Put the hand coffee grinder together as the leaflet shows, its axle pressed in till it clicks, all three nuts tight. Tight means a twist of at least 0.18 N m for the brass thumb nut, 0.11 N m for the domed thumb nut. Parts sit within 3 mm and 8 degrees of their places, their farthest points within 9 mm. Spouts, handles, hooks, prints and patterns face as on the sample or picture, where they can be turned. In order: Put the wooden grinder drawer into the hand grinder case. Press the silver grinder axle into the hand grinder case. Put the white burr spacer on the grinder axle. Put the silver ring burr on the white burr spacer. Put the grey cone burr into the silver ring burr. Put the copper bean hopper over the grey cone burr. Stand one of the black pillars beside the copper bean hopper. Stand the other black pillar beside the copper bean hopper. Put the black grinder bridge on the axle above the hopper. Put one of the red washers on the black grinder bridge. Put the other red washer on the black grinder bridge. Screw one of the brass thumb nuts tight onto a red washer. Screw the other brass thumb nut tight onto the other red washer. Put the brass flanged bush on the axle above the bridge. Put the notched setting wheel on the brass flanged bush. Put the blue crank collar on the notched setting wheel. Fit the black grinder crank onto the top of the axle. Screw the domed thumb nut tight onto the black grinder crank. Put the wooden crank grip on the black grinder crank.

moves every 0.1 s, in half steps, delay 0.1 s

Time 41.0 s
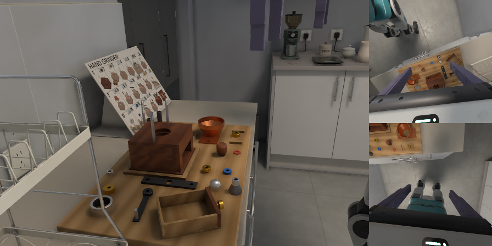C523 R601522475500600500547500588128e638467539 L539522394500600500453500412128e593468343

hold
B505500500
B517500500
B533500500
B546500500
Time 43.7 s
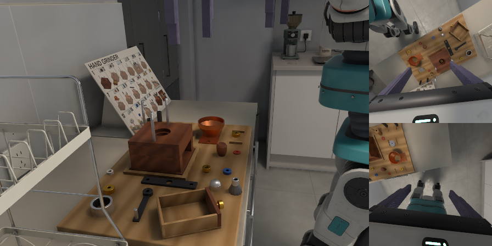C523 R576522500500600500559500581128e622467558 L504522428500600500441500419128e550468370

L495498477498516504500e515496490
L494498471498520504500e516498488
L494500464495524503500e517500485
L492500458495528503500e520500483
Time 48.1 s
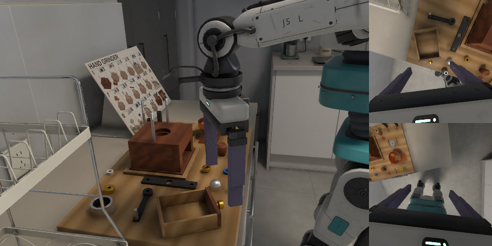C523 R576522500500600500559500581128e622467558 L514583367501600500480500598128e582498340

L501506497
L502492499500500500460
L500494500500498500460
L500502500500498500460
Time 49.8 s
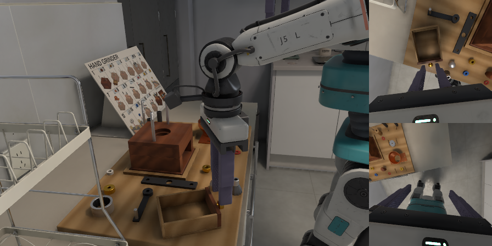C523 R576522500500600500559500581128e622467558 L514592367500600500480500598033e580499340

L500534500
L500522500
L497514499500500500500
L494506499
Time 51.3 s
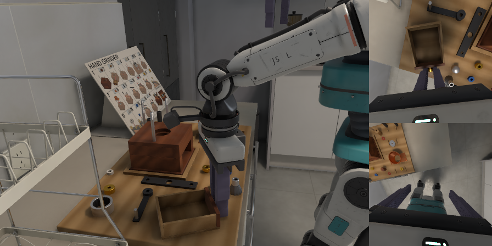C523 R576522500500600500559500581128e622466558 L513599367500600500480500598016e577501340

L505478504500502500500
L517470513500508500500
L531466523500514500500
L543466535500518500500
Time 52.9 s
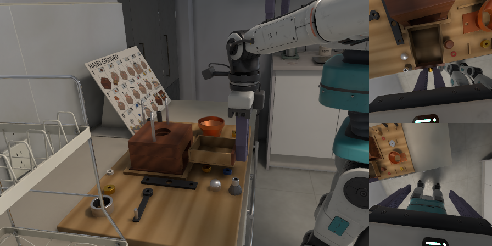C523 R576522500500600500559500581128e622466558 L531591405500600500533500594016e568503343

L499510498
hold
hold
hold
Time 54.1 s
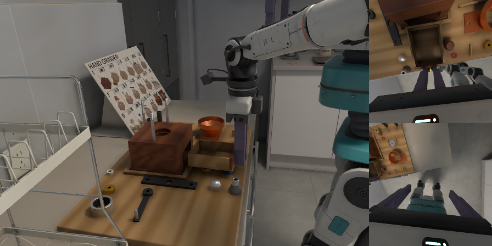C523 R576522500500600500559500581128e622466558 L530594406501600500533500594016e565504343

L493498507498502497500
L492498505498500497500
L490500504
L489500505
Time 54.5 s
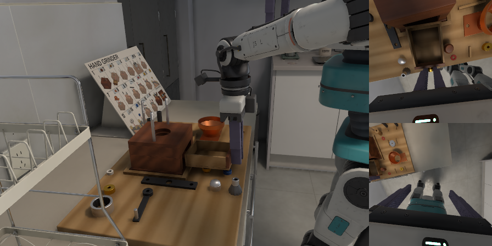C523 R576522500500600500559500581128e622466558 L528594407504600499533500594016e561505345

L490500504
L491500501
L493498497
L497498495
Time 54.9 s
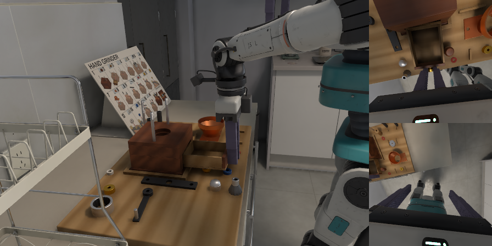C523 R576522500500600500559500581128e622466558 L526594408504600499533500594016e559506346

L497500495
L496500498
L494500499
L493498500
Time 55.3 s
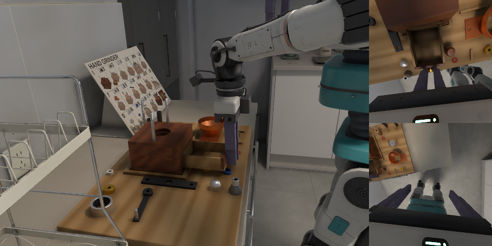C523 R576522500500600500559500581128e622466558 L526594407504600499534500594016e560506346

L493498500
hold
L497500499
hold
hold
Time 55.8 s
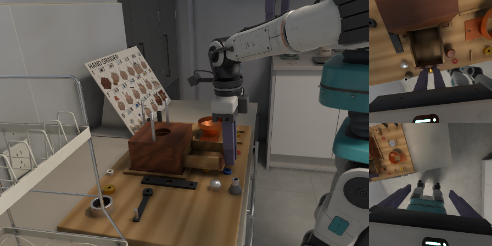C523 R576522500500600500559500581128e622466558 L525594407504600499534500594016e559506346

L492500505500496500500
L483500511500494500500
L470502516500492500500
L461502520500490500500
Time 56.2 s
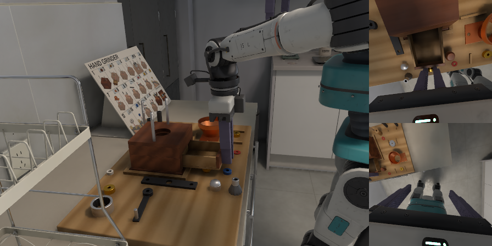C523 R576522500500600500559500581128e622466558 L523594408505600499532500595016e557507347

L456502520
L454502517501496502500
L452504518501498506500
L453504515501498509500
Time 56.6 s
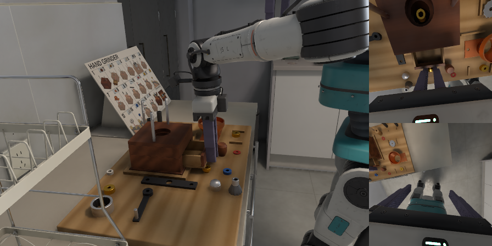C523 R576522500500600500559500581128e622466558 L512595413505600499527500596016e550511351

L455504514503500508500
L460504511
L469502507
L480500506
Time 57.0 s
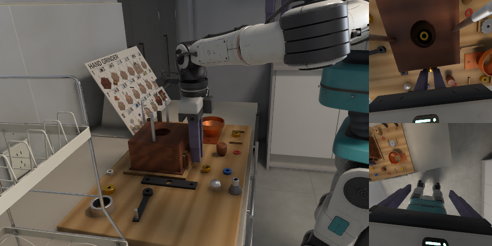C523 R576522500500600500559500581128e622466558 L503596416501600500527500596016e545514354

L484500505
L489500505
L494500501
hold
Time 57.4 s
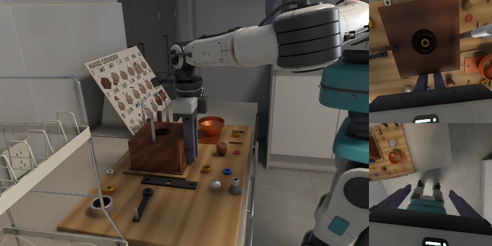C523 R576522500500600500559500581128e622466558 L500596417500600500527500596016e543515356

hold
L500500500
hold
L498500501500500500500
L498500501
L500500500
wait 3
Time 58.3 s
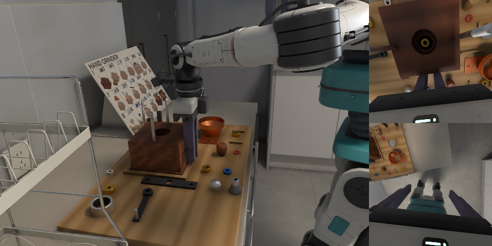C523 R576522500500600500559500581128e622466558 L500596417500600500527500596016e543515356

L500500500500500500513
hold
hold
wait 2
L497500499501500502500
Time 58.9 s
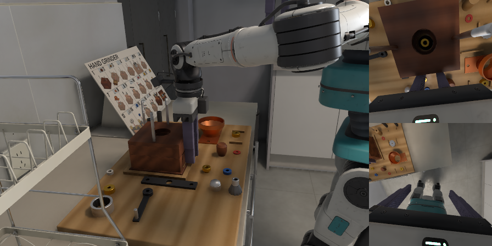C523 R576522500500600500559500581128e622466558 L500596417500600500527500596029e543515356

L494500501500500504500
L494500501500500504500
L494500501500500504500
hold
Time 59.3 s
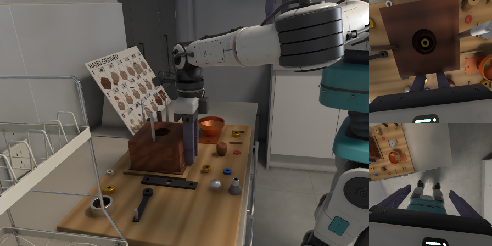C523 R576522500500600500559500581128e622466558 L500596417498600501527500596029e543515356

L497498499
L502492499501500497500
L506482499499500494500
L506468499
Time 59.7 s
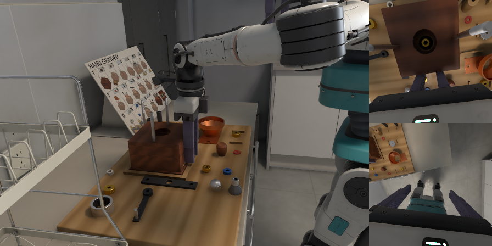C523 R576522500500600500559500581128e622466558 L500595416499600501526500596029e544515355

L503452501
L503434501
L498420501499500498495
L490416511
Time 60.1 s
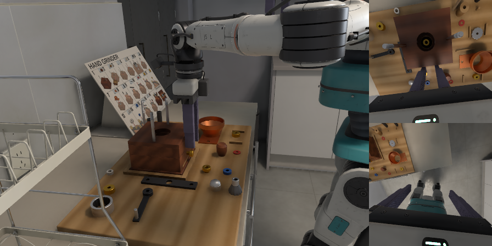C523 R576522500500600500559500581128e622466558 L501583416500600500526500596029e544514355

L481416522500498500500
L467418535500494500500
L457422544500494500500
L451436550499494498500
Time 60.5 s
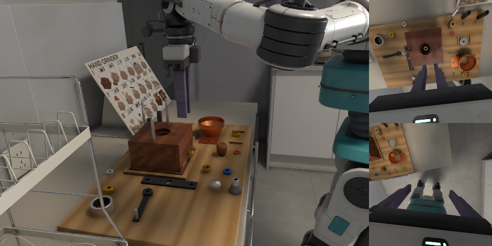C523 R576522500500600500559500581128e622466558 L495564422500600500524500597024e538515360

L447452555500492500500e442500574
L439474562500490500500e449496577
L433494570498490501500e451494585
L429508575499490503500e457490586
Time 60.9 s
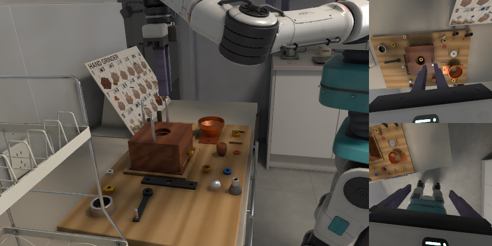C523 R576521500500600500559500581128e622466558 L483555435501600500518499598024e526515376

L430512572499490503500e465488583
L438514563501492502500
L447514552501494502500
L465514534499496503500
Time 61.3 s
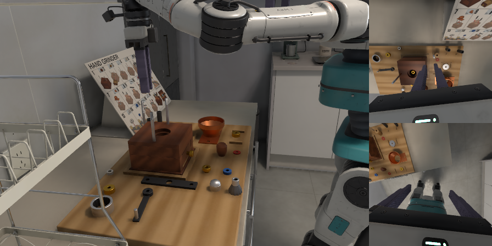C523 R576522500500600500559500581128e622466558 L469558450502600500511500599024e518513396

L478512518500498504500
L490510506
L497508502
hold
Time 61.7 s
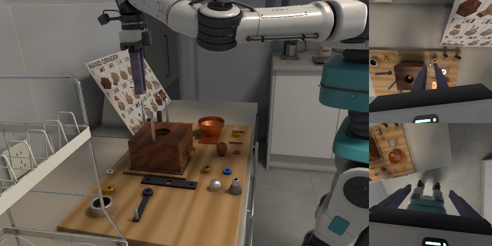C523 R576522500500600500559500581128e622466558 L465560453500600500510500600024e517513403

L500502500
hold
hold
L500512500500498500500
L500526500
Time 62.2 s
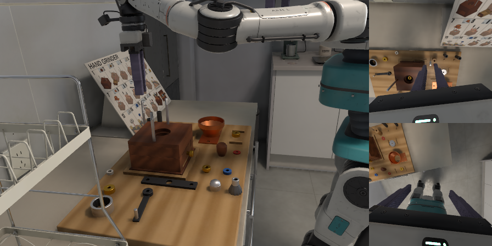C523 R576522500500600500559500581128e622466558 L465560453500600500510500600024e517513402

L499544498
L501558497
L500564500
L500562500
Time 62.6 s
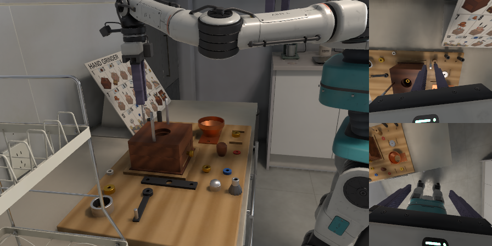C523 R576522500500600500559500581128e622466558 L465569453500600500509500600024e517517401

L500554500
L500542500
L500528500
L500516500
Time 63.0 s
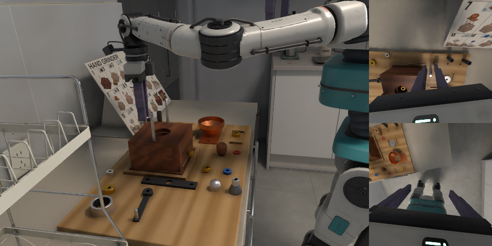C523 R576522500500600500559500581128e622466558 L465581453500600500509500600024e518522400

L500508500
hold
hold
L500500500500500500476
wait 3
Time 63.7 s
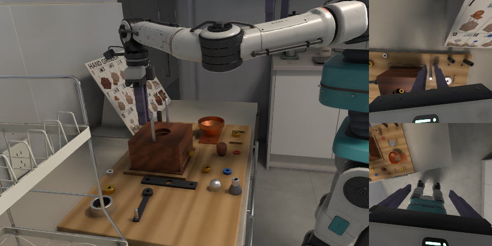C523 R576522500500600500559500581128e622466558 L465583453500600500509500600024e518523400

hold
hold
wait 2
L500492500
L500480500
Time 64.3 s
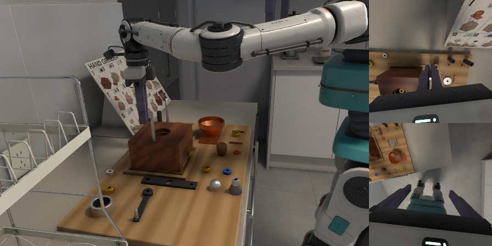C523 R576522500500600500559500581128e622466558 L465583453500600500509500600007e518523400

L502460499e496476500
L503438493
L508422483500498500500
L516418469499496498500
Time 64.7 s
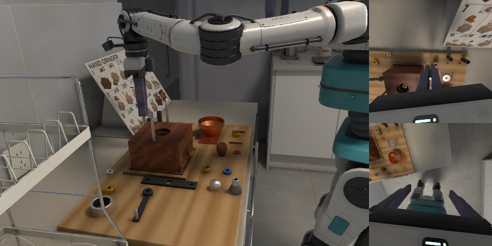C523 R576522500500600500559500581128e622466558 L466575453500600500509500600007e517519399

L524428452499494498500
L531446440500492500500
L537468427500490500500
L542488417499490498500
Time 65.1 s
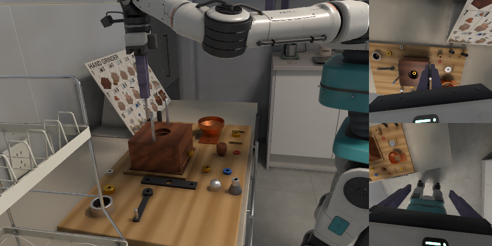C523 R576522500500600500559500581128e622466558 L470560443499600500504500600007e520514390

L543500419501490497500
L538502429501492497500
L526502448499494498500
L515506472
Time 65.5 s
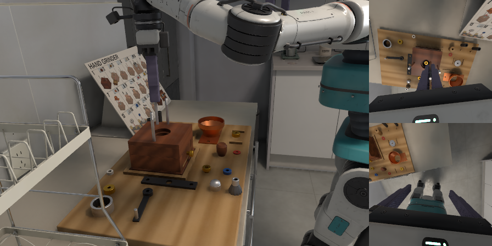C523 R576522500500600500559500581128e622466558 L479558426500600501497499600007e528515373

L506510487
L502510496
L500506500
hold
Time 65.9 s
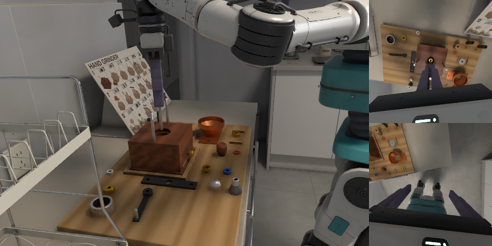C523 R576522500500600500559500581128e622466558 L481560422500600500496500600007e530515370

hold
hold
L500500500
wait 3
L500504500
L500508500
L498510501
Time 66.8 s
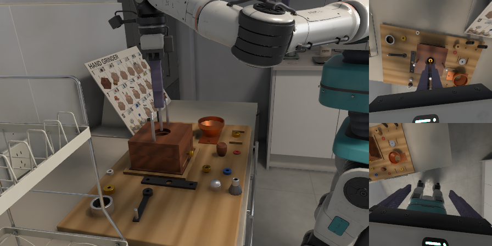C523 R576522500500600500559500581128e622466558 L481561422500600500496500600007e530515370

L498512501
L500514500
L500514500
L500514500
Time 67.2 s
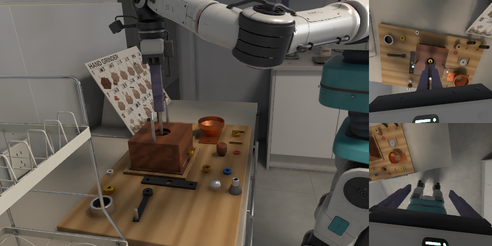C523 R576522500500600500559500581128e622466558 L481563422500600500496500600007e531516369

L500516500
L500516500
L500516500
L500516500
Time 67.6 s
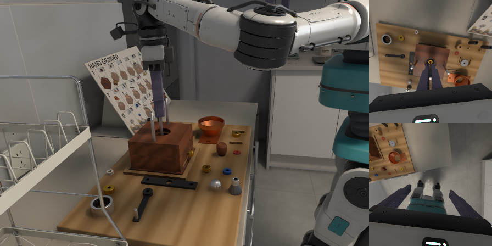C523 R576522500500600500559500581128e622466558 L481567422500600500496500600007e531516369

L500514500
L500508500
hold
hold
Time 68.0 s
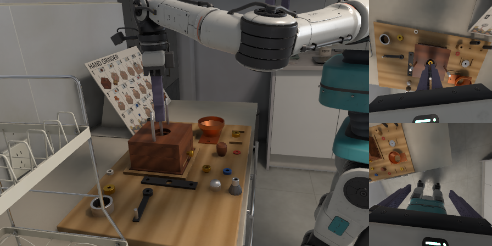C523 R576522500500600500559500581128e622466558 L481570422500600500496500600007e532517368

hold
L500498500
L500494500
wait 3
L500498500
hold
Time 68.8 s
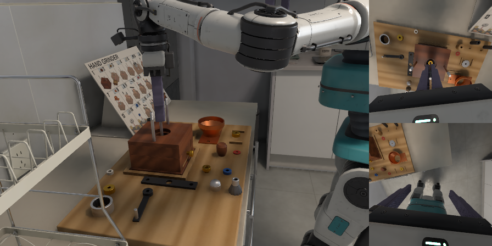C523 R576522500500600500559500581128e622466558 L481570422500600500496500600007e532517368

hold
hold
L500500500
hold
hold
hold
L500500500500500500511
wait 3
L500496500
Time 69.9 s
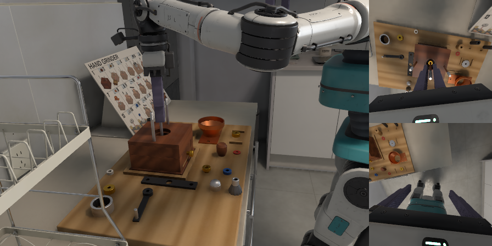C523 R576522500500600500559500581128e622466558 L481570422500600500496500600018e532517368

L500484500
L500466500
L500444500
L500430500
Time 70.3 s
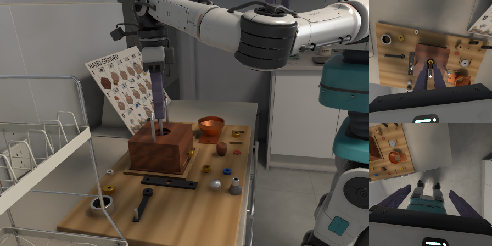C523 R576522500500600500559500581128e622466558 L481566422500600500496500600018e531516369

L498428501
L494436499500498500516
L481458493
L468482487500496500500
